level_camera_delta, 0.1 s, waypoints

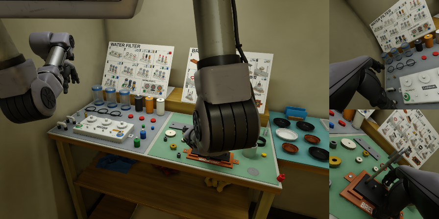R 185 535 670, 11 99 1, 33 -4 94, 69, tips 15 4 124, 24 89 126, 5 89 125, -11 40 66, -27 38 59. L -400 333 844, 0 100 0, 3 0 -100, 96, tips 15 12 123, 26 -105 124, 5 -106 125, -16 -106 122, -40 -102 103. Base. Camera 569, 0 47 88, 100 -1 0

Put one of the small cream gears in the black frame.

R500450500498500500499t500500500i500500500m500501500r500500500l500500500 L500500500 B500500500
